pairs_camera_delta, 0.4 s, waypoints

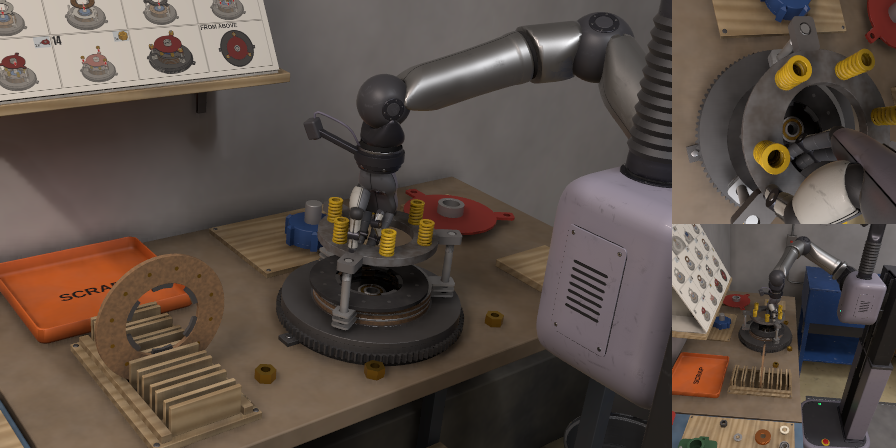R 24 33 1227, -32 93 -17, 32 27 91, 17, tips 13 34 100, 20 66 105, 5 61 106, -8 36 47. Base. Camera 676, 8 -91 -41

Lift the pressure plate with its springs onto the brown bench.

position x=+5 y=-36 z=-15 rotation rx=+1.2 ry=+0.3 rz=-0.4 grip=-15 thumb thumb_x=+4 thumb_y=+22 thumb_z=-13 index index_x=-3 index_y=-23 index_z=-6 middle middle_x=-1 middle_y=-20 middle_z=-10 ring ring_x=+0 ring_y=+0 ring_z=+0 | base forward=+0 left=+0 turn_left=+0.0
